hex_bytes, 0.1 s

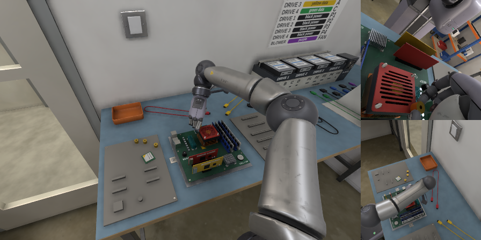R 65 417 418, 0 100 0, -32 0 -95, 3, tips 15 27 90, 15 49 92, 6 37 54, -8 35 48. Base. Head -30 42. Camera 475, 0 67 74, 100 0 0

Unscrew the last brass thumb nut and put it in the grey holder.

8008008007FD815538FFF800800800800800800800800800800800800800800800800800
